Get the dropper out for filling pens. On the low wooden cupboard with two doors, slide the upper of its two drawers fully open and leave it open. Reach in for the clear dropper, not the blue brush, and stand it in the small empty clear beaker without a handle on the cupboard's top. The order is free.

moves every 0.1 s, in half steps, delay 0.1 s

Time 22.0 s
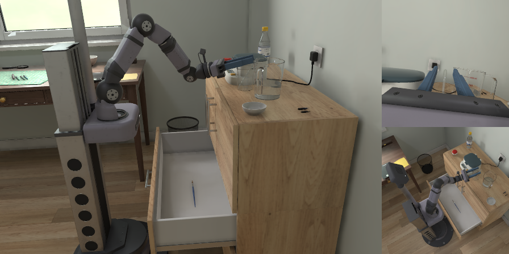C523 R565568591594474480479500402050e452529582

R465492507
R444484512
R427480515
R420478516
R419478517
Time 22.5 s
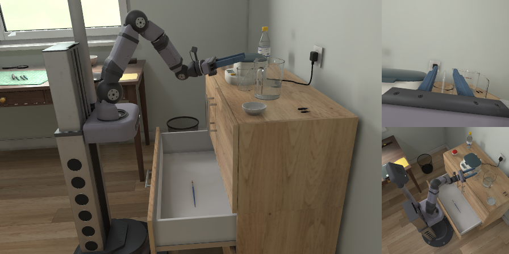C523 R553565593595474480479500402050e444525582

R427478517
R435480514
R445484510
R460488509
R475492505
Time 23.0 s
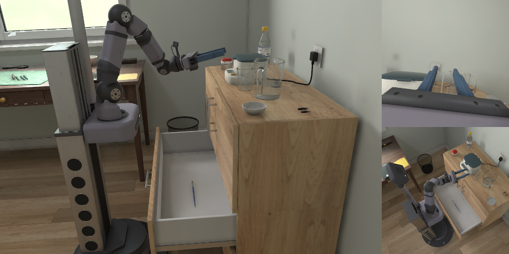C523 R534560597595474480479500402050e430520578

hold
hold
hold
hold
hold
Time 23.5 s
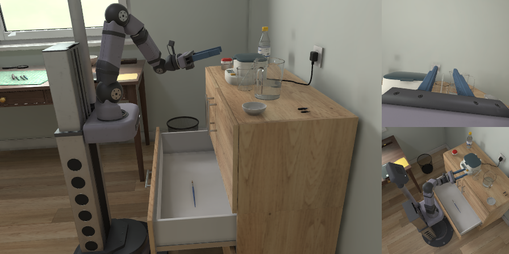C523 R531559598594474480479500402050e428519577

hold
R499500502
hold
hold
hold
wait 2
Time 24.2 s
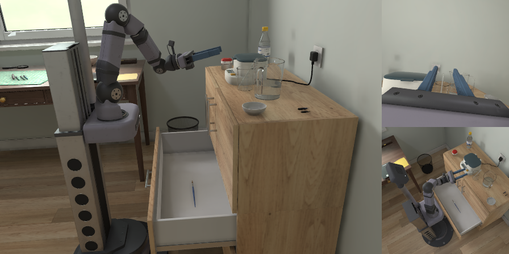C523 R530559598594474480479500402050e428519578

hold
hold
hold
hold
hold
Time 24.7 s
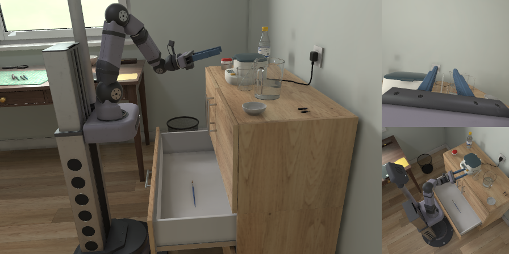C523 R530559598594474480479500402050e428519578

done
